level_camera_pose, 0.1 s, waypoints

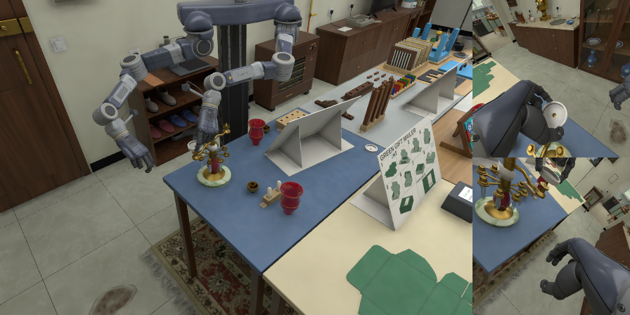R -363 767 903, 1 100 1, 85 -1 -52, 36, tips 15 21 124, 23 72 126, 6 72 125, -10 40 66, -22 39 59. L -153 672 920, -40 91 -8, -20 0 98, 35, tips 15 -13 124, 15 -80 125, 6 -45 62, -10 -43 56, -22 -42 51. Base. Camera 917, 0 63 78, 100 0 0
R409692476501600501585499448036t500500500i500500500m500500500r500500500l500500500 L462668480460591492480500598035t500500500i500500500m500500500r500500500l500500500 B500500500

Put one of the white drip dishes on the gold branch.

R409692476501600501585500447037t500500501 L462670479460591492480500598019t501485498i501515498m500501501r500501500l501501501
